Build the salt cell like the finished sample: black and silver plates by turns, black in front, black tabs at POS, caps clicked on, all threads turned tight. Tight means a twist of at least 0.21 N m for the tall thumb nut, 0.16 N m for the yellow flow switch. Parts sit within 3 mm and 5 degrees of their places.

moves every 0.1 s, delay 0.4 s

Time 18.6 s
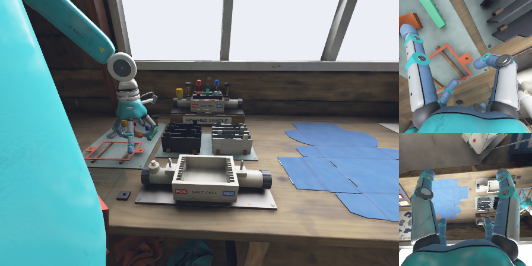C527 R562459288500600501440499580126t500427623i572500623m500572623r428500623e580438225 L449567368500600500599500515042t500528611i592500612m500472611r407500612e408457345 E553528

L500509499
L499504500
hold
hold
Lt500495500i504500496m500504500
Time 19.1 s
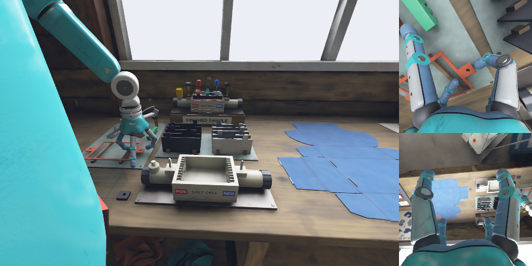C527 R562459288500600501440499580126t500427623i572500623m500572623r428500623e580438225 L448577368500600500599500515042t500528611i592500612m500472611r407500612e411463348 E553528

Lt500494500m500505500
Lm500505500
Lt500496500m500505500
Lt500497500m500505500
Lt500497500m500505500
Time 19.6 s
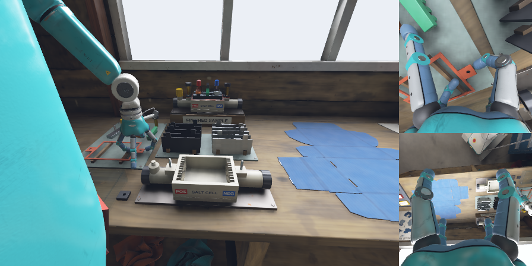C527 R562459288500600501440499580126t500427623i572500623m500572623r428500623e580438225 L448577368500600500599500515036t500524611i592500612m500475611r407500612e412464348 E553528

Lt500501499m500502499
Lt500498497i503500498m500505497r498500498
Lt500496496i499500500m500508495r501500500
Lt500495497i496500503r503500503
Lt500494497i495500504m500508496r504500503
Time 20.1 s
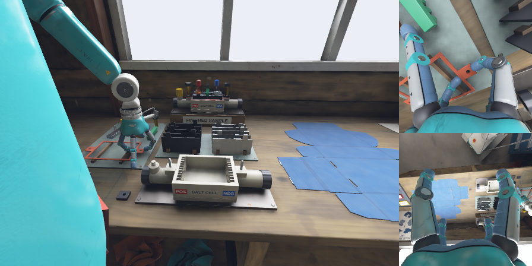C527 R562459288500600501440499580126t500427623i572500623m500572623r428500623e580438225 L448577368500600500599500515029t500521612i592500612m500479612r407500612e411464348 E553528

Li495500504r503500502
Li494500504m500508496r503500502
Lr504500503
Li496500503r505500503
L500498500i495500503r503500502
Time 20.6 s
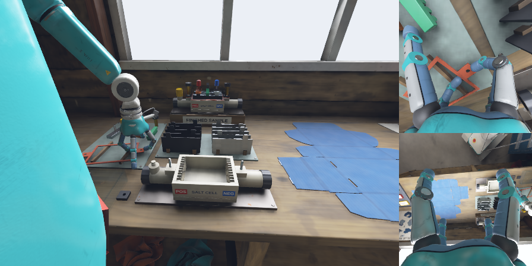C527 R562459288500600501440499580126t500427623i572500623m500572623r428500623e580438225 L448577368500600500599500515027t500521611i589500614m500480611r412500615e412464348 E553528

L500491499i497500502
L501482499i499500500r501500501
L505470497500501499500i499500500m500509495r501500500
L512461493r499500500
L524463487500502500500i497500501r498500499
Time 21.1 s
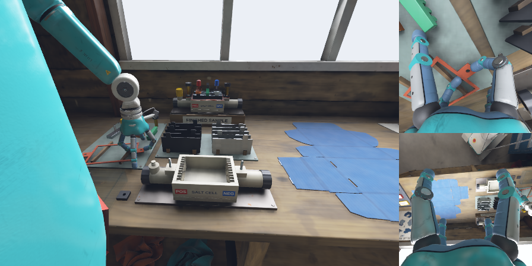C527 R562459288500600501440499580126t500427623i572500623m500572623r428500623e580438225 L448577368500600500599500515027t500521611i582500619m500480611r417500619e412464348 E553528

L537471481500503501500i496500502
L547482477500504501500
L553490475500504500500i497500501
L554493474500504500500
L553494474500504500500e537518519
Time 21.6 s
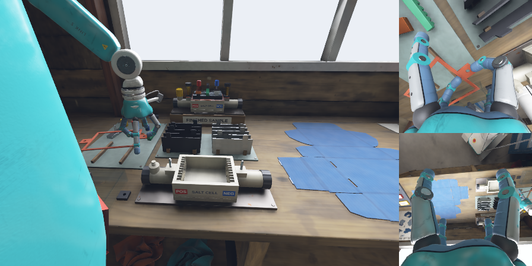C527 R562459288500600501440499580126t500427623i572500623m500572623r428500623e581438225 L457561364501600501599499513027t500520611i579500620m500480611r416500619e408456345 E553528

L554494473500505500500e542520518
L554494474500505500500e543520516
L553495473500504500500e548520513
L553494474500504500500
L550494474500504500500
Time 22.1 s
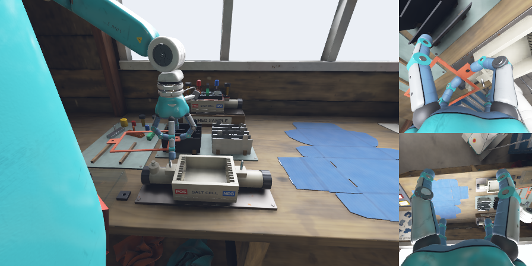C527 R562459288500600501440499580126t500427623i572500623m500572623r428500623e580438225 L489555348500600501600500504027t500520611i575500622m500480611r416500618e426466354 E553528

L547494477500504499500
L538498481500503499500
L527501486500502500500
L516504492
L506506496
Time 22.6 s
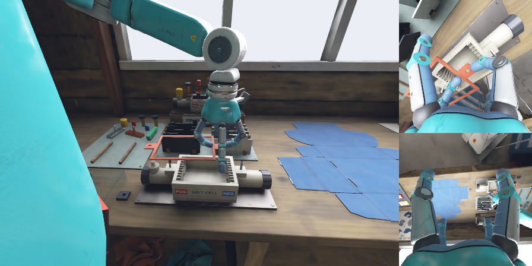C527 R562459288500600501440499580126t500427623i572500623m500572623r428500623e580438225 L514554336500600500600500497027t500520611i575500621m500480611r416500618e447474358 E553528

L500505498
hold
hold
hold
hold
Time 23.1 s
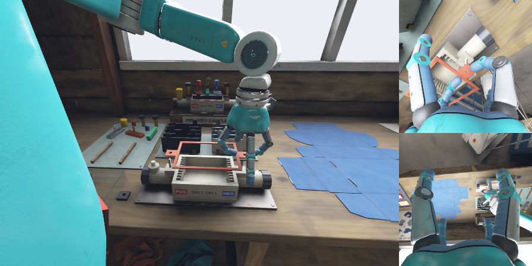C527 R562459288500600501440499580126t500427623i572500623m500572623r428500623e580438225 L525556330500600500600500495027t500520611i575500621m500480611r416500618e461479357 E553528

hold
L500499500
hold
hold
hold
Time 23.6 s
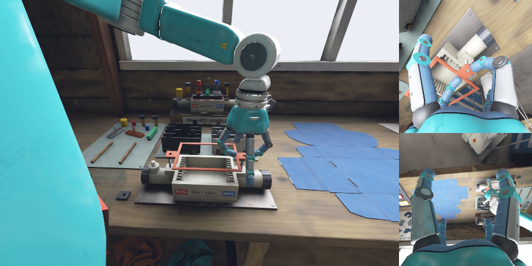C527 R562459288500600501440499580126t500427623i572500623m500572623r428500623e580438225 L525556330500600500600500495027t500520611i575500621m500480611r416500618e461479357 E553528

L498501500500500501500
L497504500500499502500
L498506500
L499506499
L500506499
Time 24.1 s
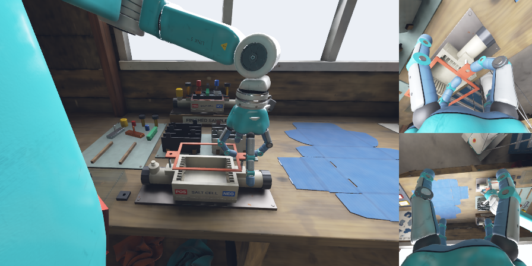C527 R562459288500600501440499580126t500427623i572500623m500572623r428500623e580438225 L525556330500600500600500495027t500520611i575500621m500480611r416500618e461480357 E553528

L500506499
L499509500t500496498m500510494
L500511500
L500510499
L500508499t500496498m500507496
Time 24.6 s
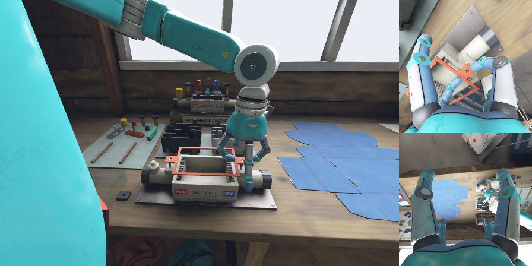C527 R562459288500600501440499580126t500427623i572500623m500572623r428500623e580438225 L524561330498600500600502495027t500520611i575500621m500480611r416500618e462482357 E553528

Lt500499499m500502499
L501501500t500501500m500499501
Lt500502500m500498501
Lt500504500m500496501
Lt500507500i505500498m500493500r497500498
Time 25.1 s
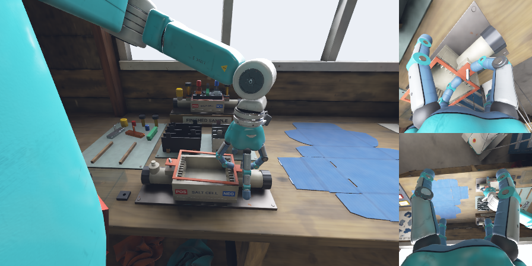C527 R562459288500600501440499580126t500427623i572500623m500572623r428500623e581438225 L524566331498600500600502495027t500521611i575500621m500480610r416500618e463485356 E553528

Li513500493m500493500r493500495
L499498499i514500492r493500495
Li513500492r496500497
Li509500493r496500497
L499497500i506500495r496500497
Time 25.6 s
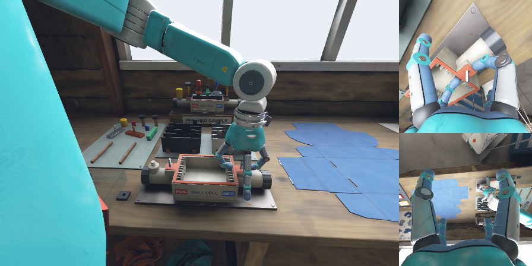C527 R562459288500600501440499580126t500427623i572500623m500572623r428500623e580438225 L524566331498600500600502495040t500527611i581500619m500474611r414500617e463485356 E553528

L499491499r496500497
L499484499i503500498r497500497
L499477500r497500497e497484503
L499472500
L500477500
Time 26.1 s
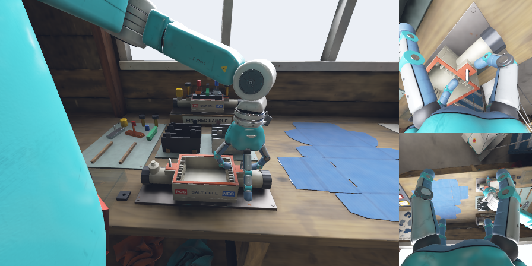C527 R562459288500600501440499580126t500427623i572500623m500572623r428500623e580438225 L524565331498600500600502496043t500529611i594500610m500472611r407500612e463485356 E553528

L500486499
L499493499
hold
L500498500
L500498500
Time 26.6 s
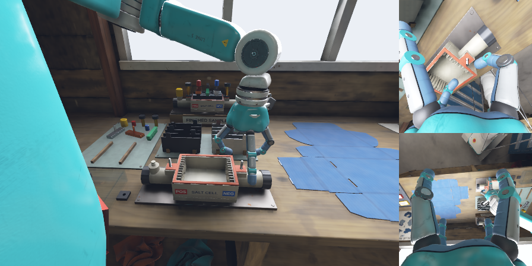C527 R562459288500600501440499580126t500427623i572500623m500572623r428500623e580438225 L524554331499600500600501495043t500529611i596500608m500472611r404500609e462478357 E553528

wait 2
Lt500502502i499500501m500498502r501500501
Lt500511508i493500505m500489508r506500505
Lt500527513i485500510m500473513r515500510
Lt500535510i480500512m500466510r520500512
Lt500532503i483500509m500471504r517500510
Lm500480499
Li495500503
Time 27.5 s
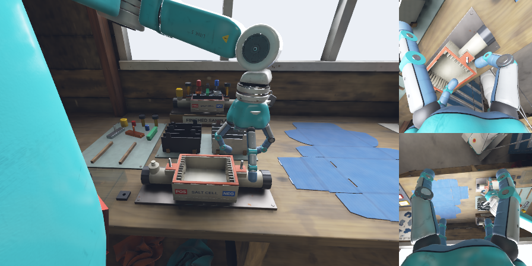C527 R562459288500600501440499580126t500427623i572500623m500572623r428500623e580438225 L524553331498600500600502496050t500532614i595500610m500469614r405500610e462477357 E553528

hold
hold
L499497499m500499500r501500500
L499496499
L499493500
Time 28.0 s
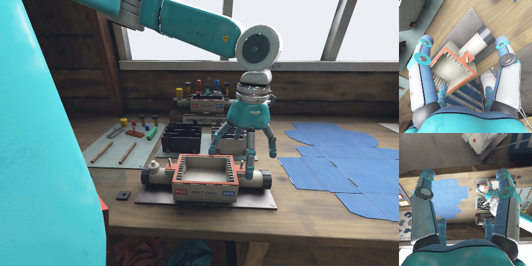C527 R562459288500600501440499580126t500427623i572500623m500572623r428500623e580438225 L524553331498600500600502495126t500572623i574500622m500429624r426500623e462477357 E553528

L499490500
L499487499
L498487500
L496489502501498500500
L494492504501497500500t500495500i496500500m500504500r504500500
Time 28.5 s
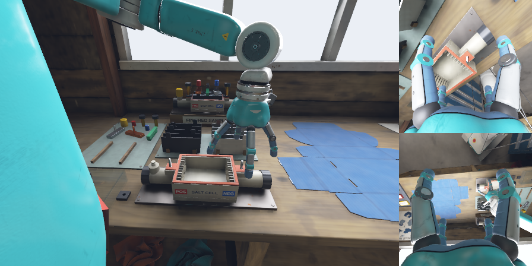C527 R562459288500600501440499580126t500427623i572500623m500572623r428500623e580438225 L524552331498600500600501496126t500573623i573500623m500427623r428500623e461477357 E553528

L491496506500496499500t500488500i488500500m500512500r512500500
L489499508500495499500t500488500m500511500r512500500
L486500510500494500500t500490499i490500499m500510499r511500499
L483501512500493500500t500494500i490500500m500510500r511500500
L481502513500492500500t500495500i489500500m500511500r512500500
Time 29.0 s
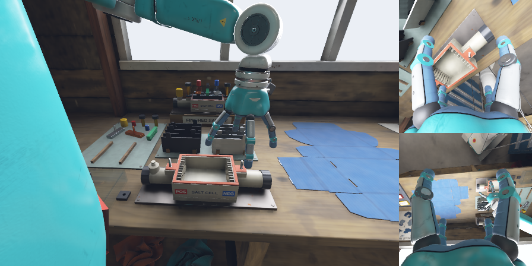C527 R562459288500600501440499580126t500427623i572500623m500572623r428500623e580438225 L523547332498600501600502498126t500571623i572500624m500428623r429500623e459474358 E553528

L480502514500492500500t500495500i489500500m500512500r512500500
L480503515500491500500t500495500i489500500m500511500r512500500
L480502515500491500500t500493500i489500500m500511500r512500500
L480502515500491500500t500492500i488500500m500512500r512500500
L479502515500491500500t500491500i488500500m500512500r512500500
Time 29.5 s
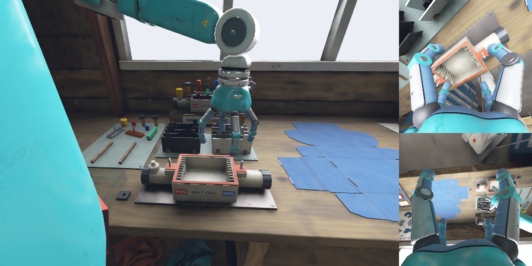C527 R562459288500600501440499580126t500427623i572500623m500572623r428500623e580438225 L514548339499600501599501511094t500555623i552500624m500448623r449500623e447472358 E553528

L479502515500491500500t500491500i488500500m500512500r512500500
L480502515500491499500t500488500i487500500m500513500r512500500
L480502515500491499500t500488500i487500500m500513500r512500500
L480502515500491500500t500488500i487500500m500513500r512500500
L480502515500491500500t500488500i493500500m500507500r506500500
